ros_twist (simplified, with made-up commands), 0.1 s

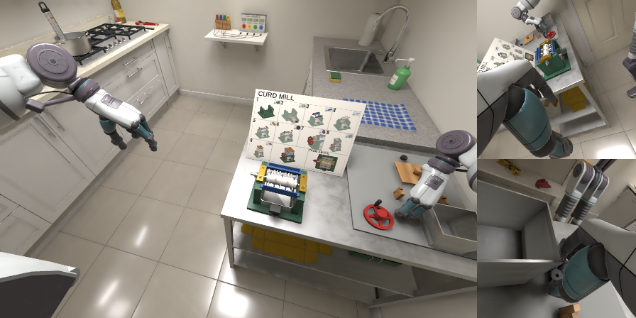R 520 -525 911, 1 0 -100, -78 62 0, 18, tips 21 38 154, 34 76 155, 9 78 155. L 472 385 1132, 1 0 -100, -9 100 0, 50, tips 21 -9 153, 21 -106 155, 9 -54 92. Base. Camera 104 13 1546, 66 11 -75, 16 -99 0

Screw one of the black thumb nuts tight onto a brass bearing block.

right_twist: {linear: {x: 0.000, y: 0.000, z: 0.000}, angular: {x: 0.00, y: 0.00, z: 0.00}}
right_gripper: {position: 0.003}
right_thumb: {thumb_x: 0.005, thumb_y: 0.060, thumb_z: -0.014}
right_index: {index_x: -0.007, index_y: -0.022, index_z: -0.010}
right_middle: {middle_x: -0.004, middle_y: -0.028, middle_z: -0.008}
left_twist: {linear: {x: 0.000, y: 0.000, z: 0.000}, angular: {x: 0.00, y: 0.00, z: 0.00}}
left_gripper: {position: 0.050}
left_thumb: {thumb_x: 0.000, thumb_y: 0.000, thumb_z: 0.000}
left_index: {index_x: 0.000, index_y: 0.000, index_z: 0.000}
left_middle: {middle_x: 0.000, middle_y: 0.000, middle_z: 0.000}
cmd_vel: {linear: {x: 0.000, y: 0.000}, angular: {z: 0.00}}
